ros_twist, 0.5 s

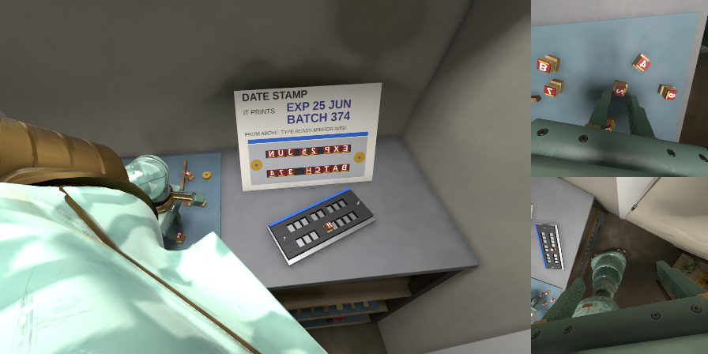R 428 -242 533, 2 0 -100, 0 -100 0, 110. L 140 445 69, -1 0 -100, -83 -56 1, 27. Base. Head 46 51. Camera 85 55 669, 44 45 -77, 72 -70 0

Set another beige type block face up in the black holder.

right_twist: {linear: {x: 0.000, y: 0.000, z: 0.000}, angular: {x: 0.00, y: 0.00, z: 0.00}}
right_gripper: {position: 0.110}
left_twist: {linear: {x: 0.002, y: -0.003, z: -0.040}, angular: {x: 0.00, y: 0.00, z: 0.00}}
left_gripper: {position: 0.027}
cmd_vel: {linear: {x: 0.000, y: 0.000}, angular: {z: 0.000}}
head: {pan: 0.00, tilt: 0.00}
